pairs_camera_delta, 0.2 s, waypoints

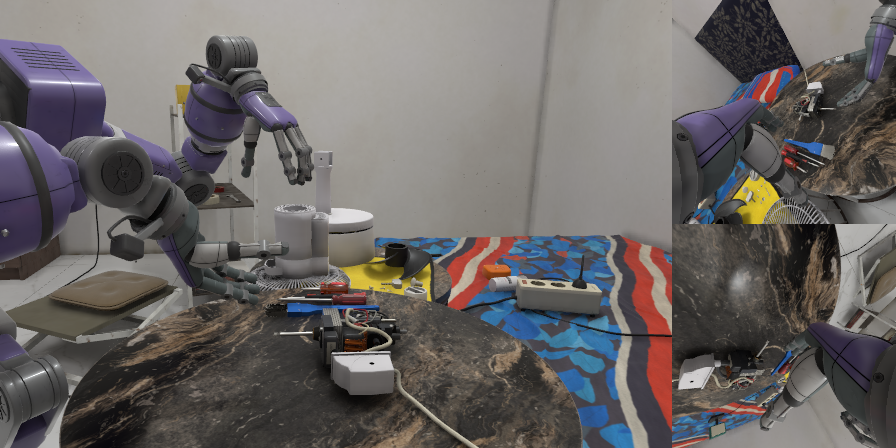R -91 62 609, 91 22 36, -42 57 71, 96, tips 15 -12 123, 21 106 124, 4 106 125, -13 107 122. L -111 -84 814, -1 97 23, -79 -15 60, 96, tips 15 12 123, 21 -106 124, 4 -106 125, -13 -107 122. Camera 375, 2 -97 -23

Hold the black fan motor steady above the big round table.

R: position x=+10 y=+20 z=+5 rotation rx=+14.0 ry=+10.0 rz=+10.6 thumb thumb_x=+0 thumb_y=+0 thumb_z=+0 ring ring_x=+0 ring_y=+0 ring_z=+0 | L: position x=+0 y=+0 z=+0 rotation rx=+0.0 ry=+0.0 rz=+0.1
